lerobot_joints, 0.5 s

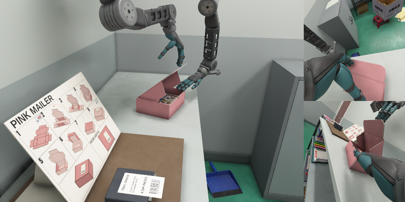R joints -22 25 -15 28 -60 69 8, -20 -320 835, 6 30 -95, 15 94 31, 30, tips 56 104 74, 26 144 97, 5 154 102, -18 145 98. L joints -16 5 -80 101 -6 -82 -41, -7 -115 1070, 19 33 -93, 46 81 38, 96, tips 15 12 123, 21 -106 124, 4 -106 126, -13 -107 122. Torso joints 741. Base. Camera -695 817 1358, 60 -69 -40, -75 -66 1
{"right_j1.pos": -21.7, "right_j2.pos": 24.7, "right_j3.pos": -15.0, "right_j4.pos": 28.1, "right_j5.pos": -60.5, "right_j6.pos": 68.8, "right_j7.pos": 8.5, "right_grip.pos": 31, "right_thumb_x.pos": 55.5, "right_thumb_y.pos": 103.7, "right_thumb_z.pos": 74.2, "right_index_x.pos": 26.4, "right_index_y.pos": 143.8, "right_index_z.pos": 96.9, "right_middle_x.pos": 4.6, "right_middle_y.pos": 153.6, "right_middle_z.pos": 101.9, "right_ring_x.pos": -17.5, "right_ring_y.pos": 144.6, "right_ring_z.pos": 97.5, "left_j1.pos": -16.2, "left_j2.pos": 4.8, "left_j3.pos": -79.8, "left_j4.pos": 100.9, "left_j5.pos": -5.6, "left_j6.pos": -81.8, "left_j7.pos": -41.4, "left_grip.pos": 100, "left_thumb_x.pos": 14.8, "left_thumb_y.pos": 12.4, "left_thumb_z.pos": 122.9, "left_index_x.pos": 21.1, "left_index_y.pos": -105.9, "left_index_z.pos": 124.1, "left_middle_x.pos": 3.9, "left_middle_y.pos": -106.4, "left_middle_z.pos": 125.6, "left_ring_x.pos": -12.6, "left_ring_y.pos": -106.7, "left_ring_z.pos": 121.6, "t1.pos": 741.1, "forward.pos": 0.0, "left.pos": 0.0, "turn_left.pos": 0.0}

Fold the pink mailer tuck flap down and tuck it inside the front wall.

{"right_j1.pos": -18.1, "right_j2.pos": 23.4, "right_j3.pos": -15.4, "right_j4.pos": 21.7, "right_j5.pos": -60.8, "right_j6.pos": 70.3, "right_j7.pos": 5.9, "right_grip.pos": 31, "right_thumb_x.pos": 55.9, "right_thumb_y.pos": 103.6, "right_thumb_z.pos": 73.9, "right_index_x.pos": 26.8, "right_index_y.pos": 143.2, "right_index_z.pos": 97.1, "right_middle_x.pos": 4.5, "right_middle_y.pos": 153.6, "right_middle_z.pos": 101.7, "right_ring_x.pos": -18.0, "right_ring_y.pos": 143.8, "right_ring_z.pos": 97.7, "left_j1.pos": -17.3, "left_j2.pos": 2.5, "left_j3.pos": -82.2, "left_j4.pos": 87.1, "left_j5.pos": -7.9, "left_j6.pos": -70.6, "left_j7.pos": -38.6, "left_grip.pos": 100, "left_thumb_x.pos": 14.8, "left_thumb_y.pos": 12.4, "left_thumb_z.pos": 123.2, "left_index_x.pos": 21.3, "left_index_y.pos": -105.5, "left_index_z.pos": 123.9, "left_middle_x.pos": 3.9, "left_middle_y.pos": -106.4, "left_middle_z.pos": 124.8, "left_ring_x.pos": -12.6, "left_ring_y.pos": -106.9, "left_ring_z.pos": 121.5, "t1.pos": 740.9, "forward.pos": 0.0, "left.pos": 0.1, "turn_left.pos": 0.0}
